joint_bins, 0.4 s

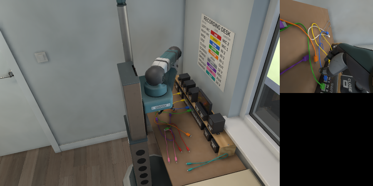R joints -52 87 134 -93 -47, 251 223 75, 57 2 -82, 3 100 4, 17, tips 15 24 124, 15 70 126, 6 44 74. Torso joints 804. Base. Camera -180 -996 1219, 11 79 -60, 97 -21 -9

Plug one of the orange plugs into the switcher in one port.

130 102 128 173 179 45 128 128 128 128 128 128 128 128 128 128 128 128 128
